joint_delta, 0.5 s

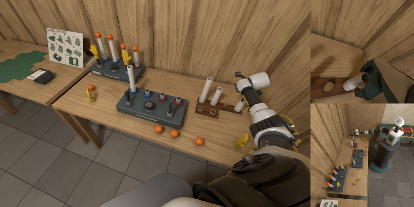R joints 18 57 49 24 -57 52, 347 -795 129, 1 -2 -100, 26 -96 2, 49, tips 15 15 124, 21 79 126, 4 80 125, -12 79 122, -28 82 109. Torso joints 420. Base. Head -25 48. Camera 64 -40 721, 60 -28 -75, -42 -91 0

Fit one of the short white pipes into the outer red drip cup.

R587438348432594455499t500500500i500501500m500499500r500500500l500500500 B500500500
